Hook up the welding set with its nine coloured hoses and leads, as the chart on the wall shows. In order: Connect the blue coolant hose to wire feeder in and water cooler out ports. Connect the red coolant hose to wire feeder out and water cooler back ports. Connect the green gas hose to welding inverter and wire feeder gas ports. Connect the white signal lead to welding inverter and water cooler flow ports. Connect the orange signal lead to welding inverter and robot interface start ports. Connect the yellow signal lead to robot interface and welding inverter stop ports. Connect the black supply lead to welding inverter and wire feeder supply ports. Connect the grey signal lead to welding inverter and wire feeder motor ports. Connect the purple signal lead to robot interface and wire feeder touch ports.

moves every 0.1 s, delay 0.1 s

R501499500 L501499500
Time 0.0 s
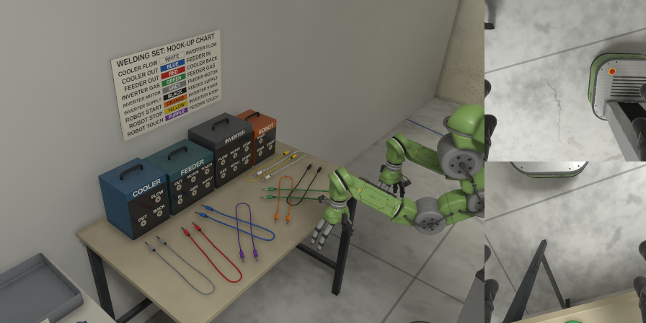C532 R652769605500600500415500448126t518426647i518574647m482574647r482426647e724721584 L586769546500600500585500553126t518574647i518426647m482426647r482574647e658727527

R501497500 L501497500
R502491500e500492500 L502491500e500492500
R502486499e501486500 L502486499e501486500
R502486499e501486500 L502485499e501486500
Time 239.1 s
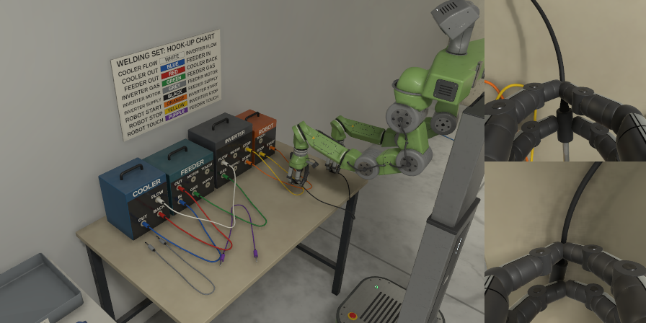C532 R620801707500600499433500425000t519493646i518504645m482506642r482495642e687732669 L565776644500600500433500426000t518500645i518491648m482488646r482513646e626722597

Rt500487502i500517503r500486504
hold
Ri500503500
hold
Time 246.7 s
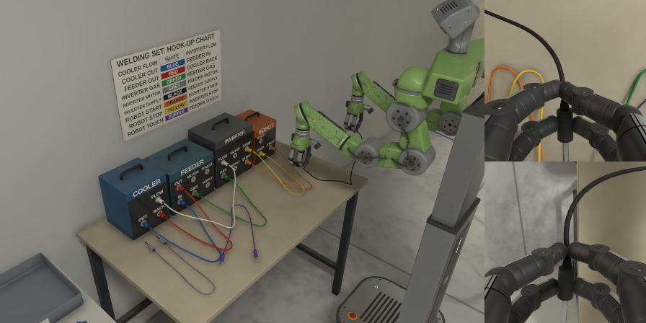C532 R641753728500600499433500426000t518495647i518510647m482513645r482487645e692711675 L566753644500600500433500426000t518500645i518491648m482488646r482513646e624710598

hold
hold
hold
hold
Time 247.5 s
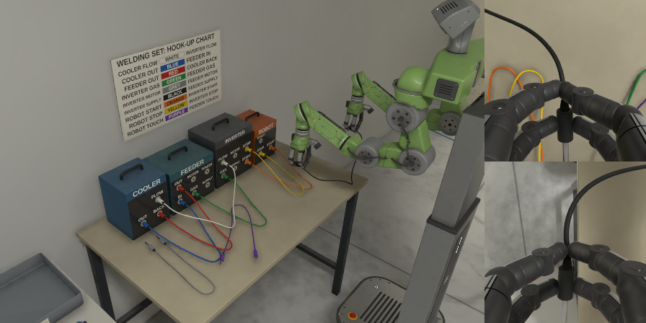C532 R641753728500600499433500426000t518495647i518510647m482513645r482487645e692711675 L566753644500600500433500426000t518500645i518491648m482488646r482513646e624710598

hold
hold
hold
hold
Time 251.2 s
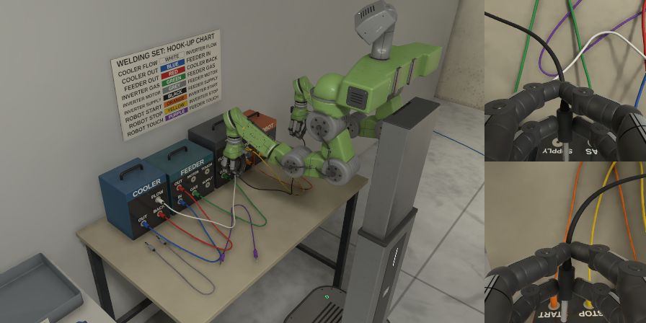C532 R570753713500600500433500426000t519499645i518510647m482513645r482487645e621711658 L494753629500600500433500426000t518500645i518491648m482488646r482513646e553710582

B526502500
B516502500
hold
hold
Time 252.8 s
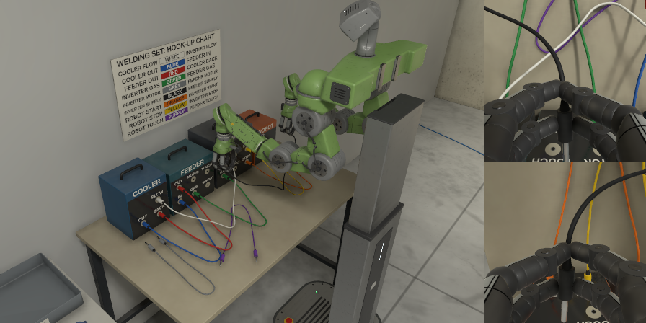C532 R561753719500600500433500426000t519499645i518510647m482513645r482487645e612711665 L485753635500600500433500426000t518500645i518491648m482488646r482513646e543710589

hold
hold
R494500491 L502511501
R484502481 L502525503
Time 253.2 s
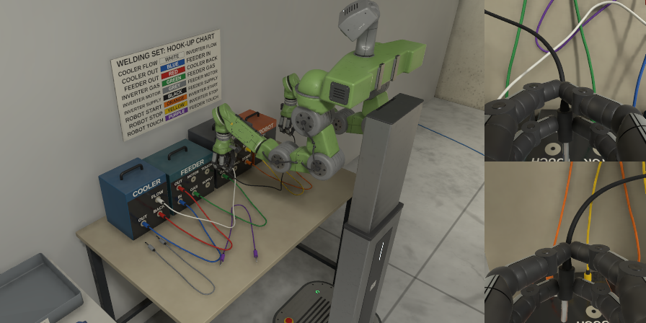C532 R560753719500600500433500426000t519499645i518510647m482513645r482487645e612711665 L484753636500600500433500426000t518500645i518491648m482488646r482513646e543710589

R473504472500499500500 L502540505
R466505465500498500500 L502550507
R463506461 L502555507
R463505460500499501500 L502554508500501501500
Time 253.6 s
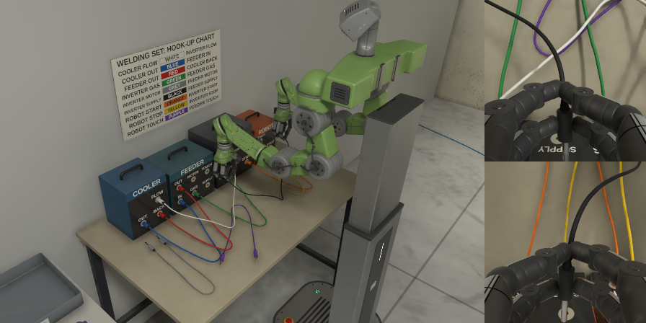C532 R550755709501600500434500425000t519499645i518510647m482513645r482487645e608713663 L485769638501600500433500426000t518500645i518491648m482488646r482513646e544718589

R464505460 L500549509
R464506460499499501500 L496541511
R465512462499498501500 L490524514
R466520465 L486510515
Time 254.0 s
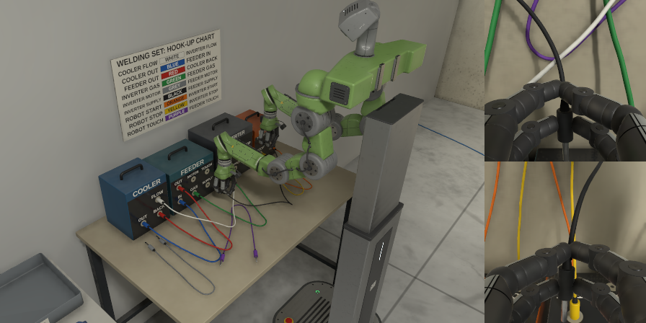C532 R533757692501600500435501424000t519499645i518510647m482513645r482487645e600716660 L484790642501600499432500426000t518500645i518491648m482488646r482513646e542725592

R472531471 L490502510
R479541478e490514495
R487548486e495516496 Le500500500
R492550492
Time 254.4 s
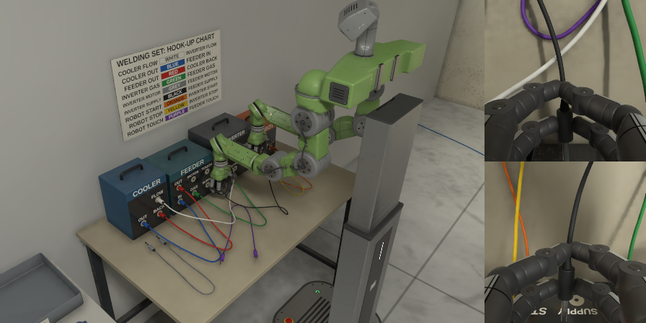C532 R520771680501600500436501423000t519499645i518510647m482513645r482487645e593721658 L480793647500600499432500426000t518500645i518491648m482488646r482513646e538724596

R492545499
R489537505
R486523510
R485510513
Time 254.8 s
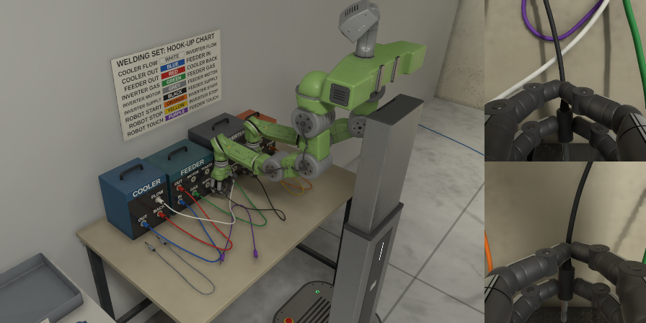C532 R515790678501600500436501423000t519499645i518510647m482513645r482487645e589726658 L481793646500600500432500426000t518500645i518491648m482488646r482513646e538724595

R491501509
hold
R502499500 L502498499
hold
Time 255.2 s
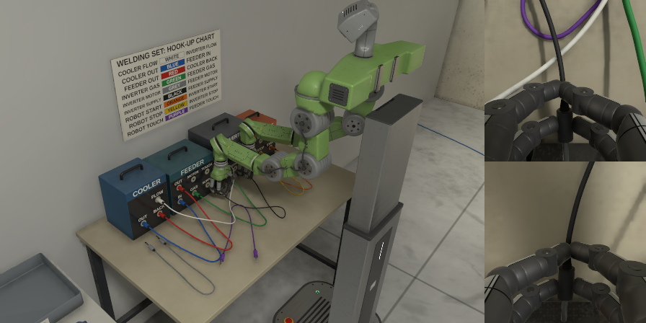C532 R511793682500600500436500423000t519499645i518510647m482513645r482487645e585725660 L480793646500600500432500426000t518500645i518491648m482488646r482513646e538724595

hold
hold
Rt500523484
hold
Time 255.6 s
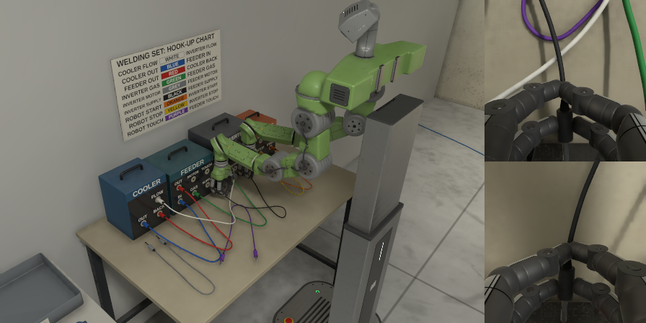C532 R511793682500600500436500423000t519501644i518509647m482513645r482487645e585725660 L480793646500600500432500426000t518500645i518491648m482488646r482513646e538724595

hold
hold
hold
hold
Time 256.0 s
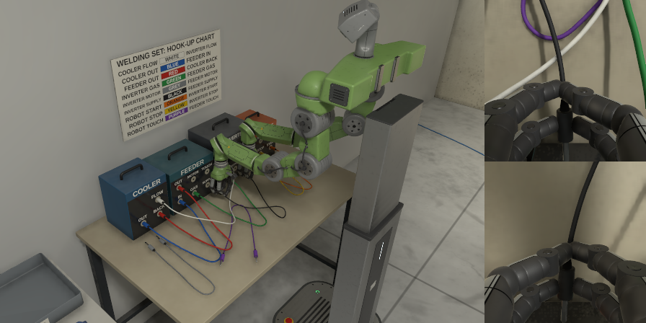C532 R511793682500600500436500423000t519500644i518510647m482513645r482487645e585725660 L480793646500600500432500426000t518500645i518491648m482488646r482513646e538724595

hold
hold
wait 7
R496499505500499500500 L496499505
R492498510 L491499509
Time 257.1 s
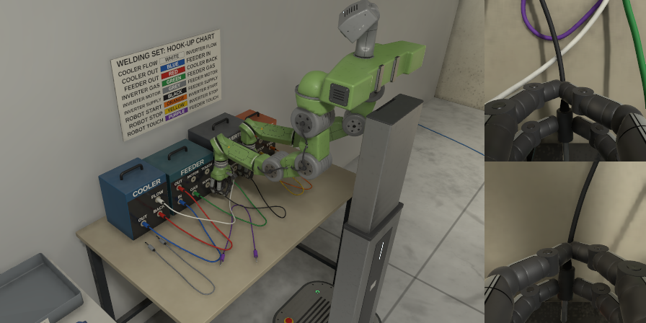C532 R511793682500600500436500423000t519501644i518510647m482513645r482487645e585725660 L480793646500600500432500426000t518500645i518491648m482488646r482513646e538724595

R490498512 L488499511
R491499511 L489498510
R491498509 L490496508
R493497507501500501500 L492496506
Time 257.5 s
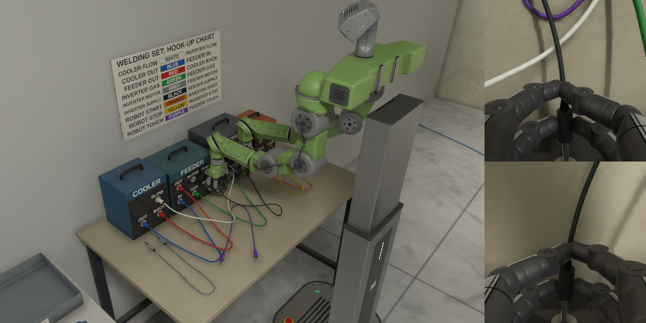C532 R507792686500600500437500423000t519501644i518510647m482513645r482487645e580722663 L475793651500600500432500426000t518500645i518491648m482488646r482513646e533722600

R493496508 L493495507501500501500
R492496508501500502500 L493496507
R495497506 L494495506
hold
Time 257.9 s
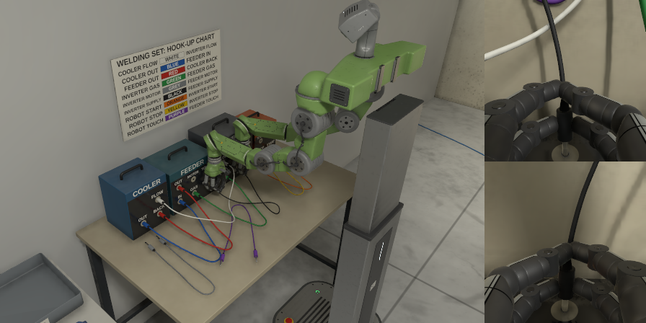C532 R504792689500600500437500423000t519501644i518510647m482513646r482488645e576720665 L473792653501600499432500427000t518500645i518491648m482488646r482513646e530721602

hold
hold
L499498501
hold
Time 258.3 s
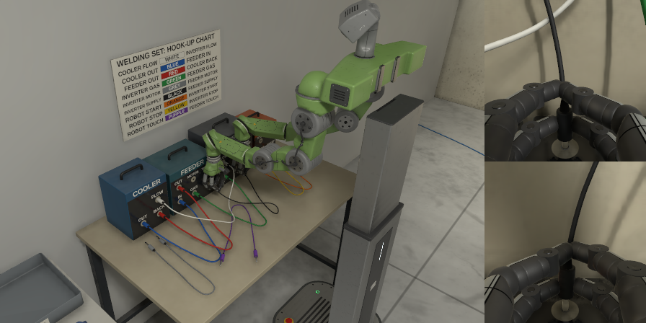C532 R504792689500600499437500423000t519501644i518510647m482513646r482488645e576719665 L472792654501600500432500427000t518500645i518491648m482488646r482513646e529720603

hold
R494497506502500502500 L496499504
R491497508503500503500 L493499507
R492499508 L491499509502500502500
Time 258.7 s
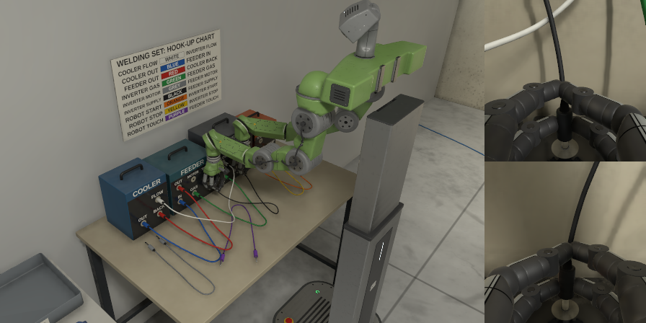C532 R503792690499600500437500422000t519501644i518510647m482513646r482488645e576719665 L472792654501600499432500427000t518500645i518491648m482487646r482512646e529720604

R490499509502500503500 L489499511
R489499509 L488499511502499502500
R489498509 L488498511
R489498510 L488499511
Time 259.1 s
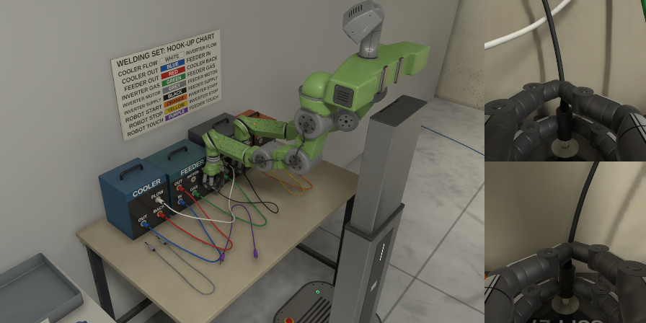C532 R503792690498600501437500422000t519501644i518510647m482513646r482488645e574718666 L471792654500600500432500427000t518500645i518491648m482487646r482512646e527719605

R489499510 L488499512
L488499511
hold
hold
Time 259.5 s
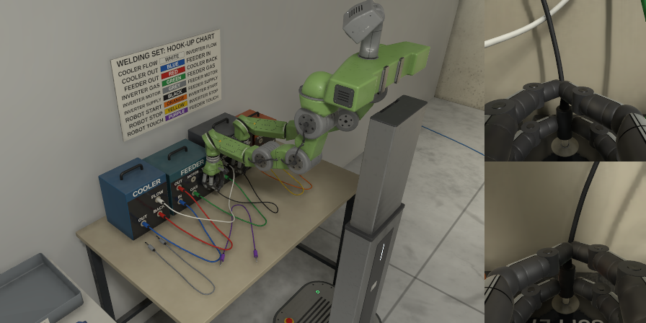C532 R503792690498600501437500422000t519501644i518510647m482513646r482488645e574718666 L471792654500600499432500427000t519500645i518491648m482487646r482512646e527719606

R495497505 L495498506
R500496501 L500497501
R500497500 L500497500
R500496500
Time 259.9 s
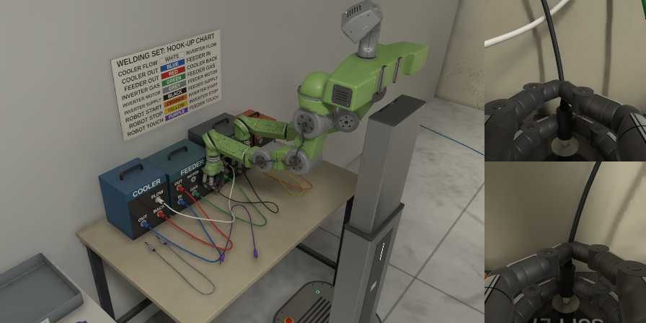C532 R503792690498600502437500422000t519501644i518510648m482513646r482489645e576720665 L471792654500600500432500427000t519500645i518491648m482487646r482512646e529720604

R498495502 L498496502
R496496504 L496496504
R494496506 L494496506
R493497507 L493496508
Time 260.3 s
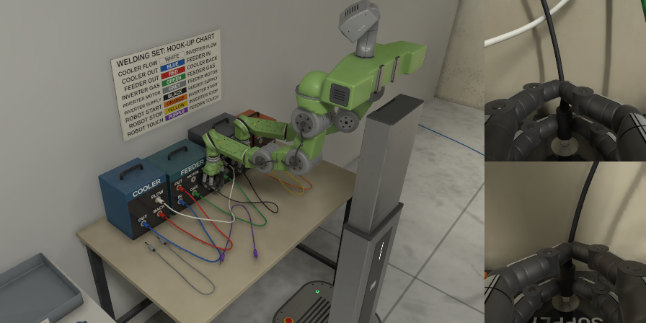C532 R503792690498600502437500422000t519501644i518510648m482513646r482489645e576720665 L471792654500600500432500427000t519500645i518491648m482487647r482512646e529720604

R492497508 L491496508
R490497508 L490496509
R489497509 L489496510
R490498509 L488497511
